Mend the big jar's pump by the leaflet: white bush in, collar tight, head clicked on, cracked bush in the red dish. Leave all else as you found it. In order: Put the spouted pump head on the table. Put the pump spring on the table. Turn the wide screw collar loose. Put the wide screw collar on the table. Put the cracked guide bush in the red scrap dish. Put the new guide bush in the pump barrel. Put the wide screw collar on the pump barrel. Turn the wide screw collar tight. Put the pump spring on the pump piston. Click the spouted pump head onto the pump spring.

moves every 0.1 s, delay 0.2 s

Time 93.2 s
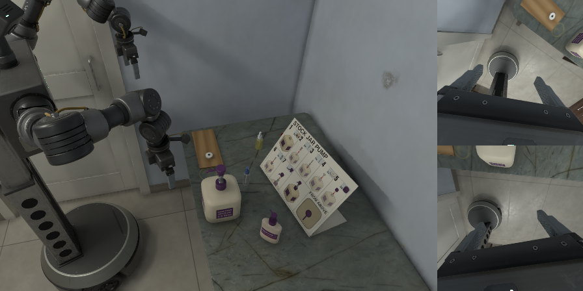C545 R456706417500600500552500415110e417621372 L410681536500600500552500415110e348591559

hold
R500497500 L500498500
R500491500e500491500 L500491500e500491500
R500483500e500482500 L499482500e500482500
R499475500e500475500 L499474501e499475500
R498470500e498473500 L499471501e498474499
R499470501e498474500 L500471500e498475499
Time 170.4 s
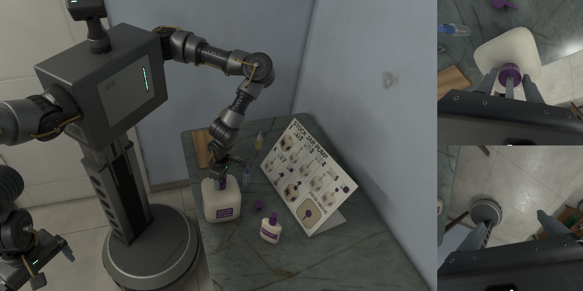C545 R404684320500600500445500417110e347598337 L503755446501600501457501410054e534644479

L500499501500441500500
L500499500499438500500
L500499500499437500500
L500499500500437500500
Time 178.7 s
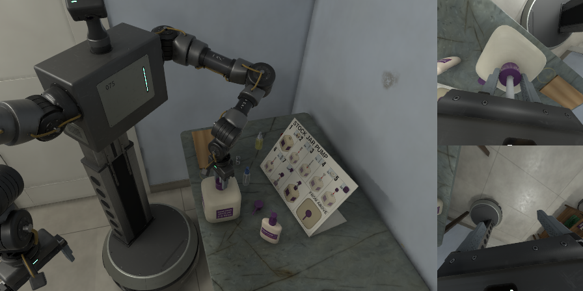C545 R404684320500600500445500417110e347598337 L503755446500600500451500587043e537661489

L500501500500559500500e499489493
L500501500500559500500
L500501500500559500500
L500501500500559500500
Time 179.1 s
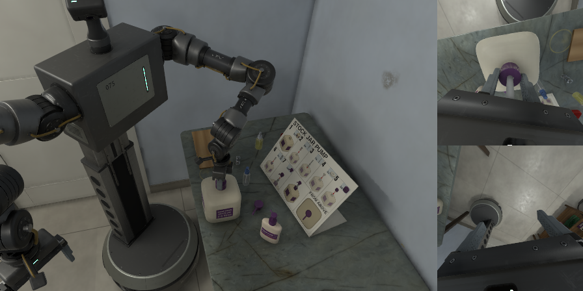C545 R404684320500600500445500417110e347598337 L503755446500600500527500596043e537657487

L500500500500559500500
L500500500500559500500e498489493
L500500500500559500500
L500500500500559500500
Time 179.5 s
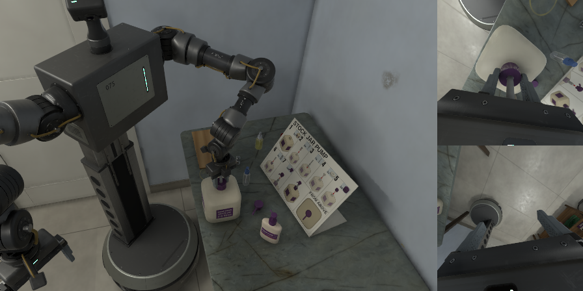C545 R404684320500600500445500417110e347598337 L503755446500600500587500549043e537654485

L500500500500559500500
L500500500500558500500
L500500500501559500500e496488490
L499500500501559500500e498493494
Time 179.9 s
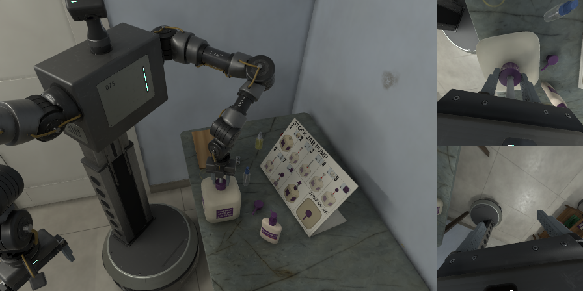C545 R404684320500600500445500417110e347598337 L503755446500600500596500473043e536650483

L499500500500559500500e499498498
L499500500500556500500
L499500500500543500500
L499500500500528500500
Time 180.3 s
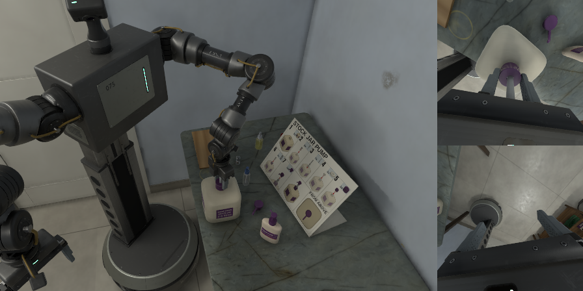C545 R404684320500600500445500417110e347598337 L503755446500600500550500413043e536648481

L499500500500518500500
L499500500500516500500
L499500500500515500500
L499500500500515500500
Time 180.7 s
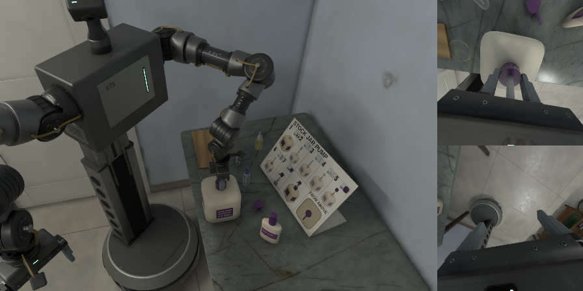C545 R404684320500600500445500417110e347598337 L503756446500600500514500401043e535646480

L500500500500499500500 B500500500
hold
hold
hold
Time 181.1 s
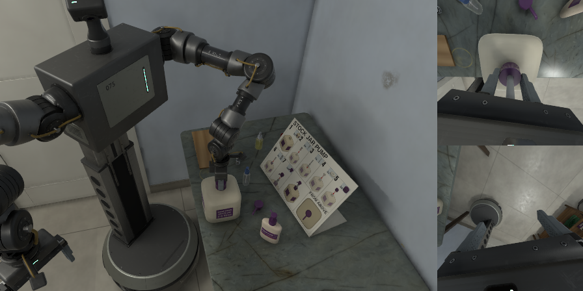C545 R404684320500600500445500417110e347598337 L503756446500600500505500400043e535646480

hold
L500500500500504500500e502505504
L500500500500509500500e503507506
L500500500500513500500
L500500500500514500500
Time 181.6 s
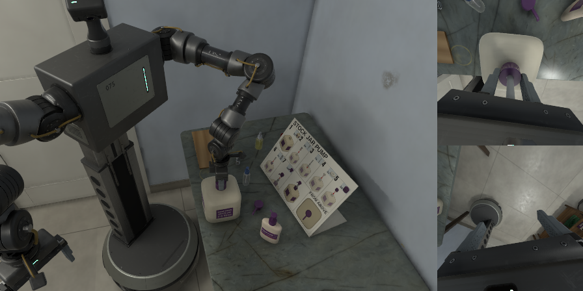C545 R404684320500600500445500417110e347598337 L503756446500600500506500400043e535647480

L500500500500510500500
hold
hold
hold
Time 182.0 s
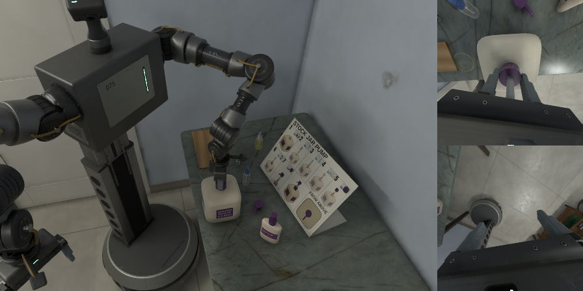C545 R404684320500600500445500417110e347598337 L503756446500600500492500400043e536648481

L500500500500501500521
hold
hold
hold
hold
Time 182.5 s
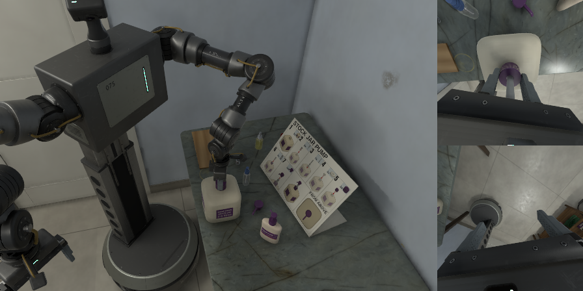C545 R404684320500600500445500417110e347598337 L503756446500600500491500400050e536648481

hold
L500498501
L500491501
L500482500
L500471500
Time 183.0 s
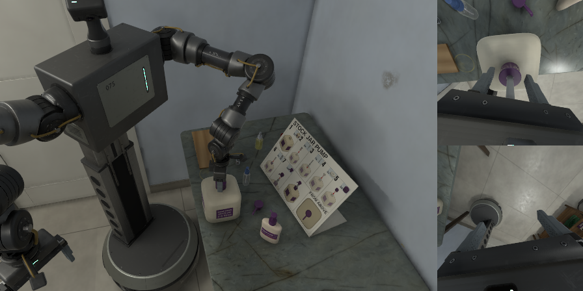C545 R404684320500600500445500417110e347598337 L503755446500600500490500400064e536647481

L500461500
L500453501
L501451503500499500478
L505459516500492500500
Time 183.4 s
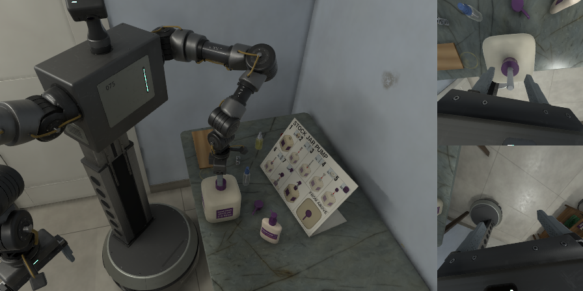C545 R404684320500600500445500417110e347598337 L503743446500600499490500400064e536639482

L511473532500484500500
L516495546500479501500
L518512551500478501500
L517525552501478501500e514521547
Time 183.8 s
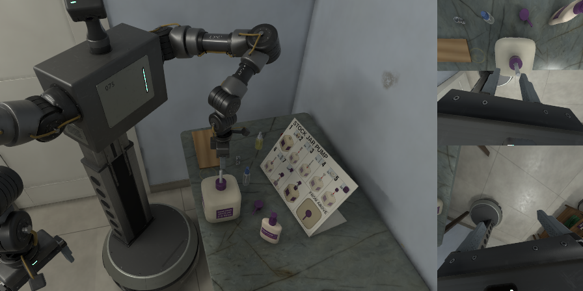C545 R404684320500600500445500417110e347598337 L505729454501600499504499400042e538627491

L516529549501478500500
L515532546500479500500e509535552
L515534545500479500500e507538557
L515537545500478500500e502542560
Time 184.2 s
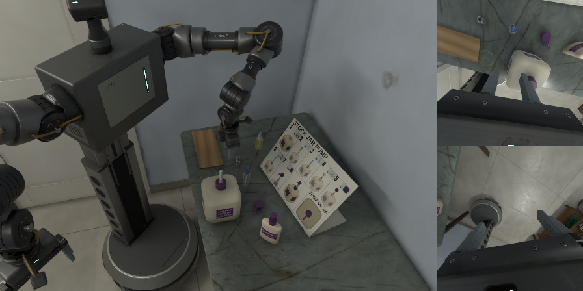C545 R405684320500600500445500417110e347599337 L512738473500600500532500405042e544633509

L515539543500478500500e496541557
L514542542500478500500
L513542539500479499500
L512543537500479499500
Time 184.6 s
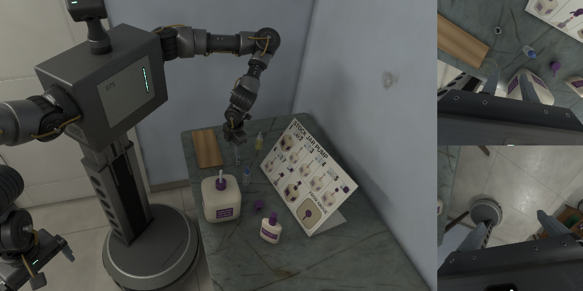C545 R404684320500600500445500417110e347599337 L518753490499600500558500419042e545648532

L511543534500479500500
L510540530500481500500
L508535524500484500500
L505525517500489500500
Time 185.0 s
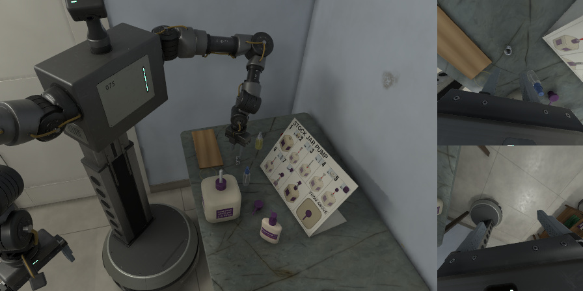C545 R404684320500600500445500417110e347598337 L522769504500600500579500438042e541660548

L503516510499493500500
L502508504499496499500e495508508
L501504502e496507507
L500501501500499500500e497505505
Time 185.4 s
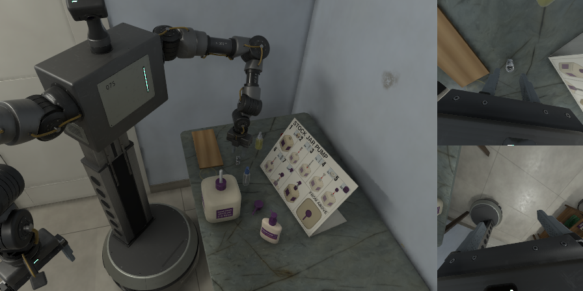C545 R405684320500600500445500417110e347598337 L524779510500600500587500450042e538666553

hold
hold
hold
hold
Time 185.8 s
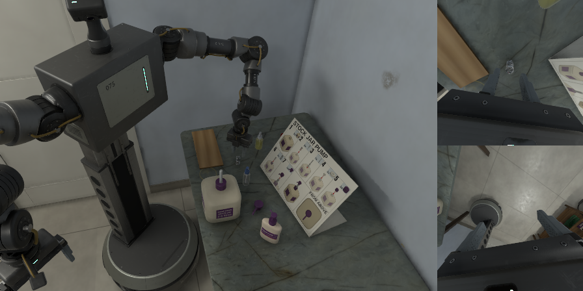C545 R404684320500600500445500417110e347598337 L524779511500600500587500451042e536667556

L500507499
L500515499
L500525500501500499500
L500529500
L499528500
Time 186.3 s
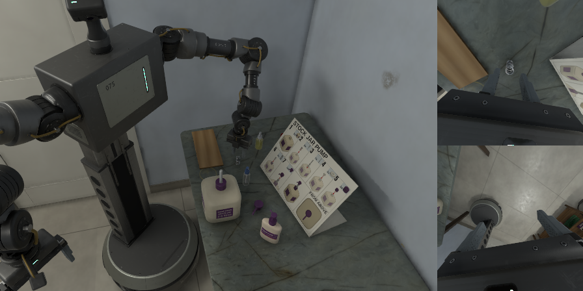C545 R404684320500600500445500417110e347598337 L524782510500600500587500451042e536669554

L500523500
L500514500
L500508500500500500467
L500503500
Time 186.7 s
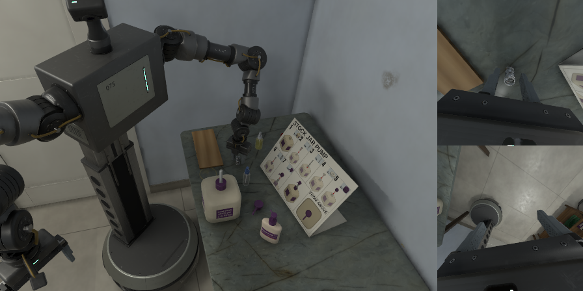C545 R404684320500600500445500417110e347598337 L524792510501600501587500451042e535676551

hold
L500501500
hold
hold
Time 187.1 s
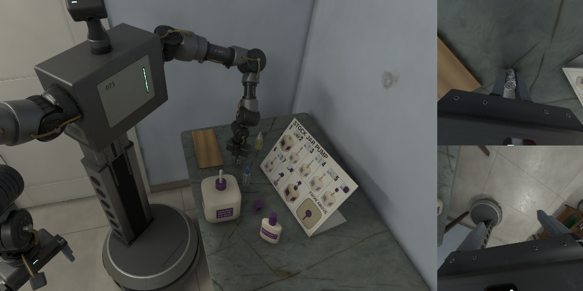C545 R404684320500600500445500417110e347598337 L524794510501600501587500451019e535677550

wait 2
L500495500
L499488499500501500500
L498475496499504500500
L497466492500508500500
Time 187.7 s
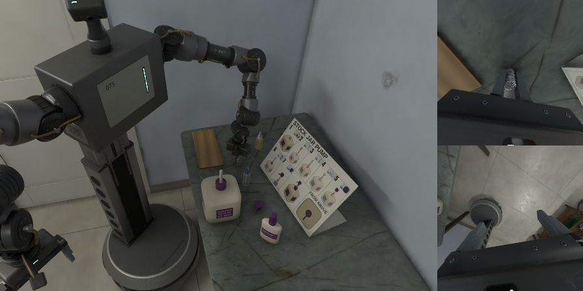C545 R404684320500600500445500417110e347598337 L524793510501600501587500451019e535677550

L495456484500511500500e510475493
L492452476500513501500e513472486
L491450471500514501500
L490451468501515500500
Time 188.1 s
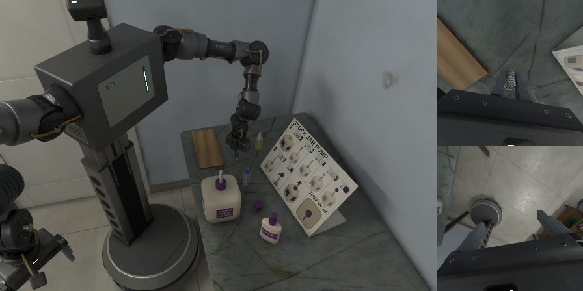C545 R404684320500600500445500417110e347598337 L523780506501600500581499442019e537670551

L488452466501515500500
L488454465501515500500
L487455463501515500500
L487457461501515500500
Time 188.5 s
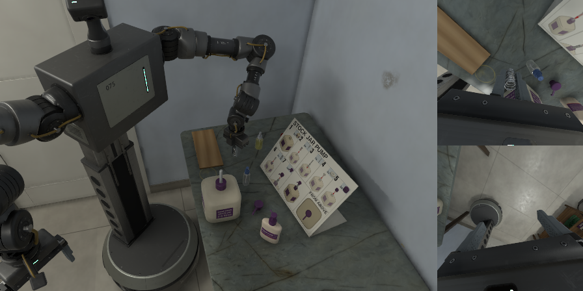C545 R404684320500600500445500417110e347598337 L519761494501600500569499427019e542660542

L486459460501515500500e506469450
L486460459500515501500e502468452
L485461457500515501500
L485465456500515500500
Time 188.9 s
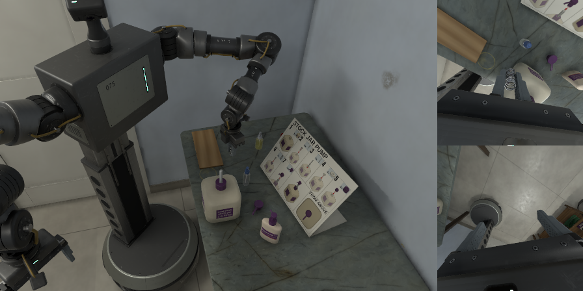C545 R404684320500600500445500417110e347598337 L514744479501600500553500415019e545650525

L484468453500515500500e491466447
L484474452500514500500e485465444
L484482455500512500500
L486490461500510500500
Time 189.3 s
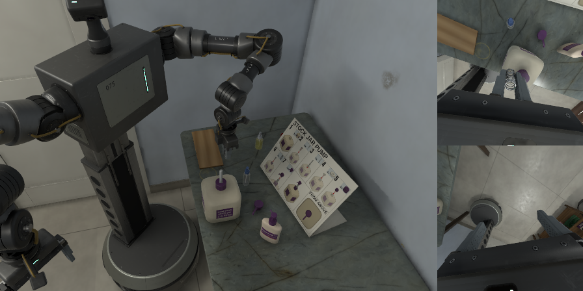C545 R404684320500600500445500417110e347598337 L508731462501600500535500406019e544638506

L490497472500508501500
L495501482500505501500
L498502491499503500500
L499501495
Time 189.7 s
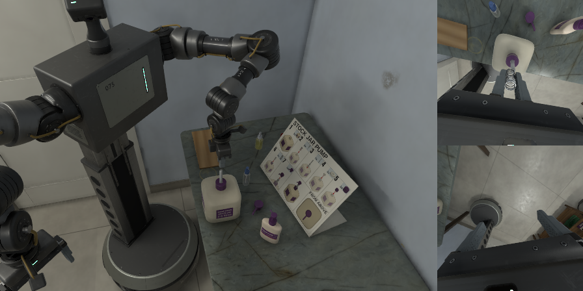C545 R404684320500600500445500417110e347598337 L503727448500600501522501402019e539631489

hold
hold
hold
hold
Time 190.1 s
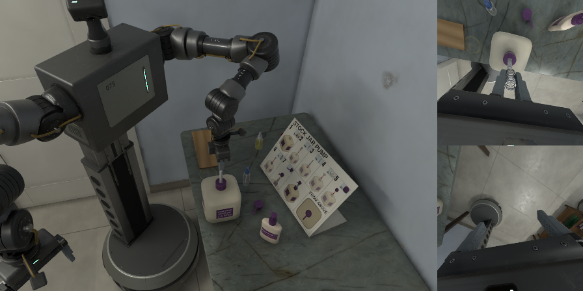C545 R404684320500600500445500417110e347598337 L503728446501600500520500402019e538632487

hold
hold
L500506502
L501512503501500501500
L501514503
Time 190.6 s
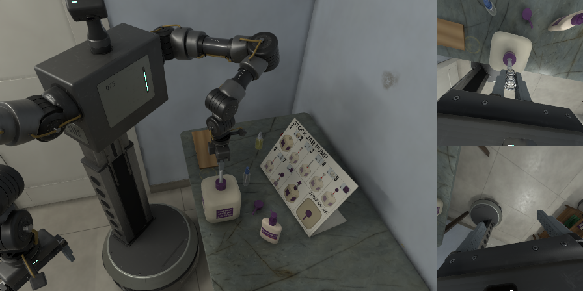C545 R404684320500600500445500417110e347598337 L503728446501600500521500402019e538632487

L501512501
L500512500
L500513500
L500518500
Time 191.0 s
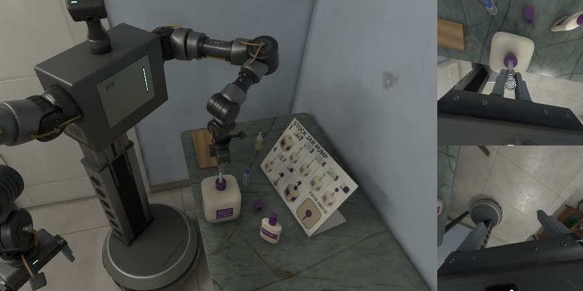C545 R404684320500600500445500417110e347598337 L503732447500600501521501402019e538636487

L500523501
L500527501
L500527501
L500522500499500500500
